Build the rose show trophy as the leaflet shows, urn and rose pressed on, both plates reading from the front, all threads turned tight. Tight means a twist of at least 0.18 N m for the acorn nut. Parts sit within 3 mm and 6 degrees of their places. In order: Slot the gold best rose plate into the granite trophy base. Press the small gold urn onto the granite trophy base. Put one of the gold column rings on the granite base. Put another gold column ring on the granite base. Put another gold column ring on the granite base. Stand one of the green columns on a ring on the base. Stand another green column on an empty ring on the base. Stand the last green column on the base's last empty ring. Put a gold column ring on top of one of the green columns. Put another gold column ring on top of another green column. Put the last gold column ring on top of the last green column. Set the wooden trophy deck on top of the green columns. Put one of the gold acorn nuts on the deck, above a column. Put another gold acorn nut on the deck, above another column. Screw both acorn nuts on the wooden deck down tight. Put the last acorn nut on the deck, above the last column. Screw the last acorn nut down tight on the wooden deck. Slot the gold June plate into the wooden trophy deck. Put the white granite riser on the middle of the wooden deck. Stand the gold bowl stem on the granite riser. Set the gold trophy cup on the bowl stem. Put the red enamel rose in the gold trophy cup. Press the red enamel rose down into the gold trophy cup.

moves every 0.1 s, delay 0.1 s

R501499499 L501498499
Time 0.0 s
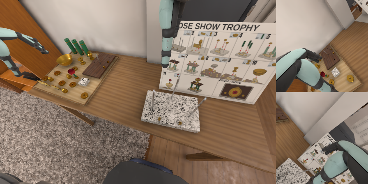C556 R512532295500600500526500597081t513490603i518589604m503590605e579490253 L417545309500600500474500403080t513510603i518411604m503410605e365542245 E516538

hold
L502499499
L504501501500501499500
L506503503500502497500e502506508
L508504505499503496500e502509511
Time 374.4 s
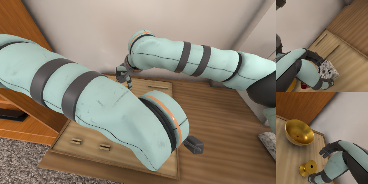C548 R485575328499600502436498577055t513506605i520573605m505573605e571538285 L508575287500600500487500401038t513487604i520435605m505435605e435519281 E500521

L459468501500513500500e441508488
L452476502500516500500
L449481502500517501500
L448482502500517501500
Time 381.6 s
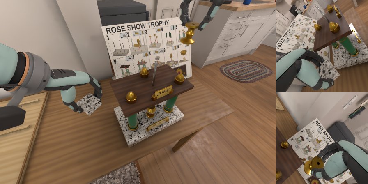C548 R532518319499600502440497580028t514519604i520559605m505559605e601512264 L467556290500600500444500417038t513487604i520435605m505435605e383526254 E500521

hold
hold
L500487499
L501475499
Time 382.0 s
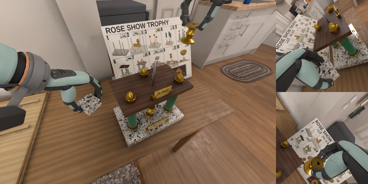C548 R532518319498600502440497580028t514519604i520559605m505559605e600512264 L467556290500600500444500417038t512487604i521435605m505435605e383526254 E500521

L504464500500501500500
L509458501500503500500
L520460504500507500500
L530467507501510501500
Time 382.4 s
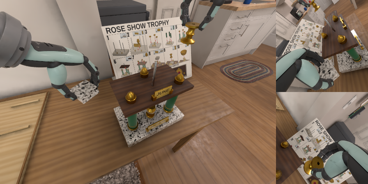C548 R532518319498600502440497580028t514519604i520559605m505559605e600512264 L469542290500600500442500419038t512487604i521435605m505435605e387521256 E500521

L538476509501513501500
L543483509501515500500
L545486509501515500500
L544486510501515500500
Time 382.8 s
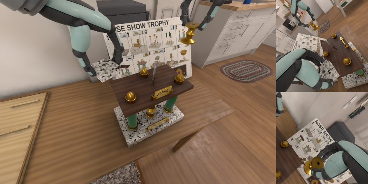C548 R532519319498600502440497580028t514519604i520559605m505559605e600512264 L485531294499600500427499431038t512487604i521435605m505435605e402516268 E500521

L544486510501515499500t502480496
L541488509501514499500
L530496506501511499500
L518504503501507499500
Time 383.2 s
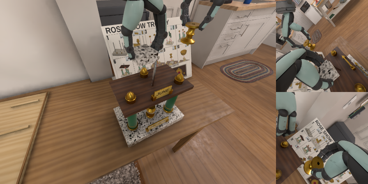C548 R532518319498600502440497580028t514519604i520559605m505559605e600512264 L505525299498600500414499449038t512487604i521435605m505435605e421515277 E500521

L508504501
hold
L499498499
hold
